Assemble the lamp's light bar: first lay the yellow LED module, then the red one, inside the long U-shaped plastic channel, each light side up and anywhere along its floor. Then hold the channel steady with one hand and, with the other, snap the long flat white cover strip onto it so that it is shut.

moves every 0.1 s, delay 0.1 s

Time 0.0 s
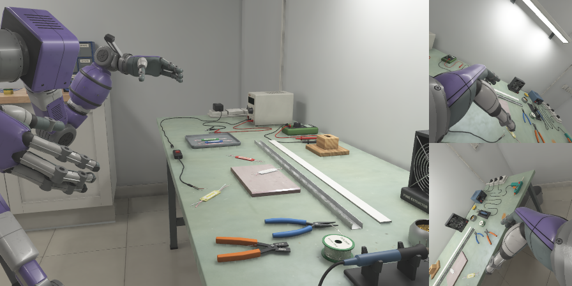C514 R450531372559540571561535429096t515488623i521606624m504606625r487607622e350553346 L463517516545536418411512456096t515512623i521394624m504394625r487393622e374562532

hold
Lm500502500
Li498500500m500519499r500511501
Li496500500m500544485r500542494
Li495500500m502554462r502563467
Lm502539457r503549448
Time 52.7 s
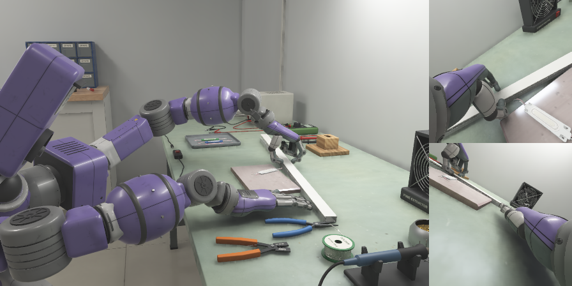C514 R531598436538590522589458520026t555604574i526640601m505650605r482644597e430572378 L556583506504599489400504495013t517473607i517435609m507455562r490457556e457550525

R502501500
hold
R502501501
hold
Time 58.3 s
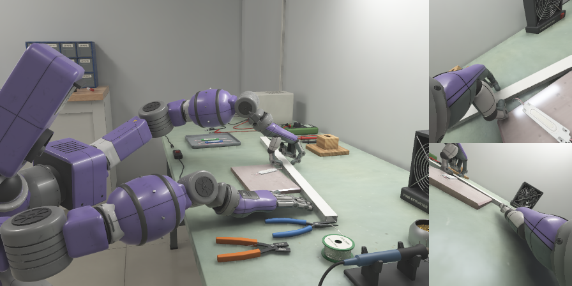C514 R532599437538590522589458520026t555604574i526641601m504650606r482644597e430573379 L556585506508599487401506491015t517474607i517434609m507455562r490457556e456551527

Lt501500500m500501505r500502504
L500499500i500499499m500501506r500503506
L500496500m500500506r500503507
L500491500m500500506r500501506
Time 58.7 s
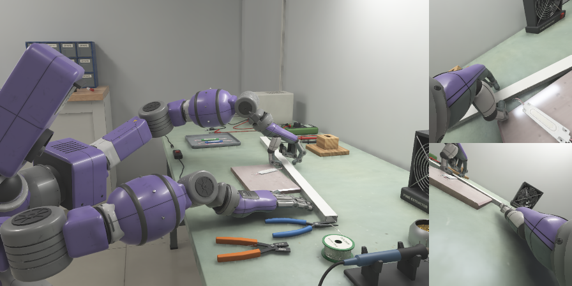C514 R532599437538590522589458520026t555604574i526641601m504650606r482644597e430573379 L556585506508599487401506491018t517476607i517430609m507456567r490459560e456551527

R501500500 L499487500502500498500m500501505
L499485500504500495500m500501504e492493501
R501501500 L498487501506499490500e487494507
R501500500499499500500 L497490501508499487500r500500501
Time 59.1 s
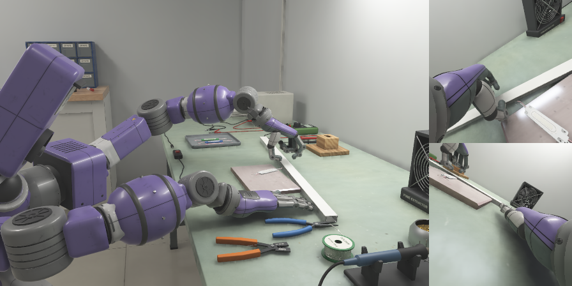C514 R532599436538590522589458520026t555604574i526641601m504650606r482644597e430573379 L555580507511599489401510491017t517475607i517431608m507456573r490460565e454549527

R501500500 L496492501509500485500
R501500501500500500500m500499501 L496495500509500486500
R501501500 L498498499506500491500
R501500500 L499499500
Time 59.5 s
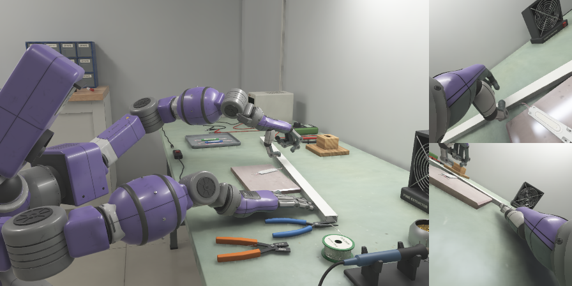C514 R533599436538590522588458520026t555604574i526641601m504650606r482644597e430573380 L555576507531595501405531493017t517475607i517431608m507457574r490460566e447549532

hold
Rm499499501
hold
Rm499498501
hold
